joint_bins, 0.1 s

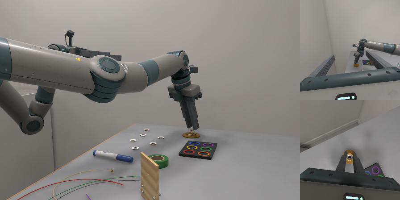R joints 73 0 -52 43 -136 82 18, 866 -30 41, 32 8 -94, 25 -97 0, 23. L joints 26 22 7 137 -127 73 5, 618 208 302, 83 -56 -7, -55 -83 10, 128. Torso joints 643. Camera 348 -933 310, 35 92 -16, 93 -36 -1

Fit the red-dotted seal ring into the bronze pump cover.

128 128 128 127 128 127 128 30 128 128 128 128 128 128 128 255 128
